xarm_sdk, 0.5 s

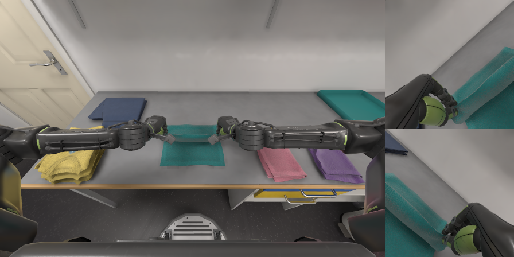R 468 -123 904, 25 5 -97, 95 17 26, 0, tips 15 39 125, 22 51 126, 3 49 125, -12 47 122, -28 49 109. L 469 130 905, 25 -5 -97, -95 16 -26, 0, tips 15 -38 125, 22 -52 126, 7 -53 126, -13 -47 122, -28 -49 109. Base. Head 0 49. Camera 101 0 1356, 66 0 -75, 0 -100 0
right.set_servo_cartesian([468.2, -123.3, 904.1, 165.1, -0.1, 100.0])
right.set_gripper_position(0)
right.move_thumb(15.3, 39.3, 124.6)
right.move_index(22.0, 51.5, 126.0)
right.move_middle(2.8, 48.8, 125.3)
right.move_ring(-12.2, 47.1, 121.7)
right.move_little(-28.0, 48.9, 109.4)
left.set_servo_cartesian([469.3, 129.9, 905.5, -165.1, -0.1, -99.6])
left.set_gripper_position(0)
left.move_thumb(15.3, -38.3, 125.2)
left.move_index(21.5, -52.5, 126.3)
left.move_middle(6.5, -53.1, 126.0)
left.move_ring(-12.9, -46.7, 122.1)
left.move_little(-27.6, -48.7, 109.3)
base.move(0.0, 0.0, 0.0)
head.move(0.0, 48.7)

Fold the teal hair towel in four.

right.set_servo_cartesian([447.1, -124.1, 863.5, 163.2, -0.2, 100.1])
right.move_thumb(22.1, 84.3, 96.8)
right.move_index(17.5, 23.0, 110.9)
right.move_middle(5.5, 36.1, 118.1)
right.move_ring(-12.2, 47.7, 121.7)
right.move_little(-27.8, 49.5, 109.4)
left.set_servo_cartesian([448.7, 129.7, 865.7, -163.2, -0.4, -99.5])
left.move_thumb(21.4, -85.1, 96.5)
left.move_index(18.1, -23.3, 110.9)
left.move_middle(4.9, -38.7, 118.0)
left.move_little(-27.5, -48.7, 109.3)
